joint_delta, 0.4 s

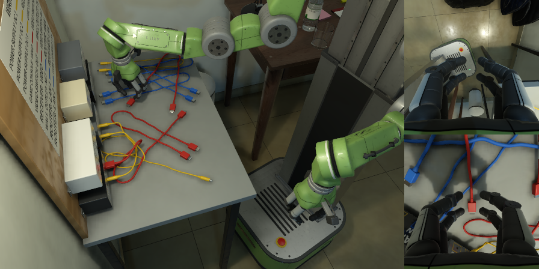R joints 34 4 57 37 131 125 -21, 463 -480 43, -8 -5 -100, -53 85 0, 30, tips 18 -23 146, 18 23 147, -18 23 147, -18 -23 147. L joints 0 -62 64 104 131 133 -70, 278 197 51, 0 0 -100, 94 -35 0, 20, tips 18 18 147, 18 -18 147, -18 -18 147, -18 18 147. Torso joints 696. Base. Camera 708 364 841, -34 -53 -78, -84 54 0

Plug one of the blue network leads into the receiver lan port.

R467551437462460476559501t500500500i500500500m500500500r500500500 L500499499502500499500501t500499500i500499501m500500500r500501500 B500500500
